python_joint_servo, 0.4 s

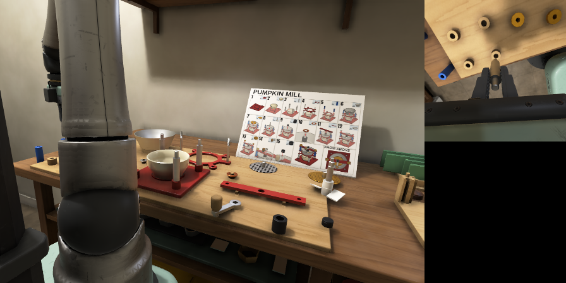R joints -39 11 22 102 -4 68 77, 280 388 952, 0 1 -100, -25 -97 -1, 17. Torso joints 358. Base. Camera -199 -274 1117, 89 37 -26, 39 -92 5
arm.servo_j([-0.681, 0.196, 0.384, 1.773, -0.077, 1.178, 1.339])
arm.gripper.move(0.017)
torso.move(0.358)
base.move(0.000, 0.000, 0.000)

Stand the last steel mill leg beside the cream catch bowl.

arm.servo_j([-0.552, -0.009, 0.316, 1.980, 0.005, 1.167, 1.119])
arm.gripper.move(0.000)
